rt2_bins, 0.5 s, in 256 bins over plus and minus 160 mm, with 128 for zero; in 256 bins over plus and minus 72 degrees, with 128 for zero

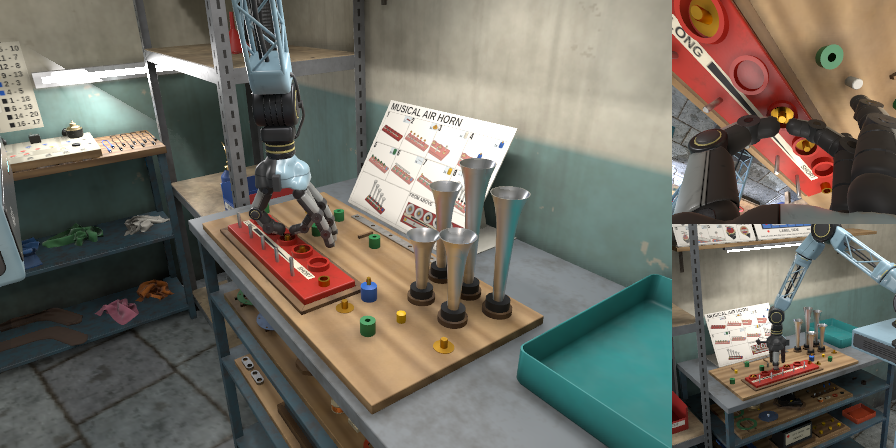R 629 285 61, 0 0 -100, 78 -63 0, 7, tips 0 -17 158, 30 95 176, 0 13 160, -30 95 177. Base. Camera 210 -593 523, 48 77 -42, 84 -54 -4

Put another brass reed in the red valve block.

0 122 72 146 127 128 86 222 128 125 128 128 149 115 128 132 128 128 148 115 128 128 128
